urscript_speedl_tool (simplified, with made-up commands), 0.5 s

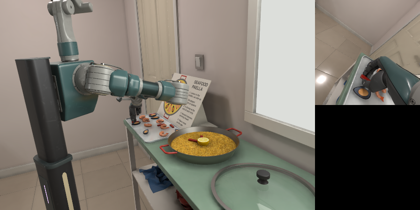R -178 457 1306, -1 100 0, -29 0 96, 10, tips 15 32 124, 24 57 125, 6 56 125, -10 40 65, -21 39 58. Base. Camera 475, -2 27 96, 100 7 0

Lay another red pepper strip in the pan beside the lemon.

speedl(in_tool([-0.001, -0.002, -0.050, 0.00, 0.00, 0.00]), a=5)
rq_move(255)
set_thumb([0.000, 0.002, -0.001])
set_index([0.000, -0.003, -0.001])
set_middle([0.000, -0.002, 0.000])
set_ring([0.000, 0.000, -0.009])
set_little([0.001, 0.000, -0.005])
set_base([0.000, 0.000, 0.000])
